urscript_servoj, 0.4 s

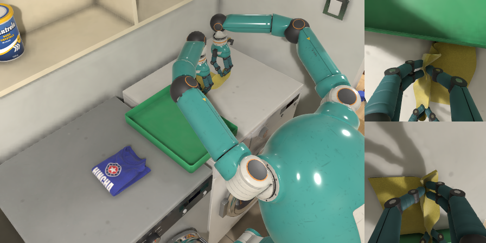R joints 136 55 -101 68 117 -92 -151, 604 -185 52, -12 -4 -99, -98 -16 13, 1, tips 0 -9 144, 12 9 146, -12 9 145. L joints 140 30 -99 59 -55 85 63, 573 -38 53, -10 -7 -99, 98 16 -11, 2, tips 0 10 143, 12 -10 145, -12 -9 145. Torso joints 336. Base. Camera -213 726 1003, 53 -44 -72, -65 -76 -1
servoj([2.3729, 0.9516, -1.7557, 1.1864, 2.0378, -1.6085, -2.6328]) # right
rq_move(253) # right
set_thumb([0.000, -0.009, 0.144]) # right
set_index([0.012, 0.009, 0.146]) # right
set_middle([-0.012, 0.009, 0.145]) # right
servoj([2.4407, 0.5264, -1.7246, 1.0239, -0.9618, 1.4887, 1.0980]) # left
rq_move(252) # left
set_thumb([0.000, 0.010, 0.143]) # left
set_index([0.012, -0.010, 0.145]) # left
set_middle([-0.012, -0.009, 0.145]) # left
set_torso([0.336])
set_base([0.000, 0.000, 0.0000])

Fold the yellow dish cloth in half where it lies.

servoj([2.4339, 1.0724, -1.7343, 1.3875, 2.0194, -1.5948, -2.5212]) # right
rq_move(255) # right
set_thumb([0.000, 0.004, 0.138]) # right
set_index([0.012, -0.001, 0.141]) # right
set_middle([-0.012, -0.001, 0.141]) # right
servoj([2.5114, 0.5743, -1.7141, 1.1675, -0.9711, 1.4688, 1.1853]) # left
rq_move(255) # left
set_thumb([0.000, -0.003, 0.137]) # left
set_index([0.012, 0.000, 0.142]) # left
set_middle([-0.012, 0.000, 0.142]) # left
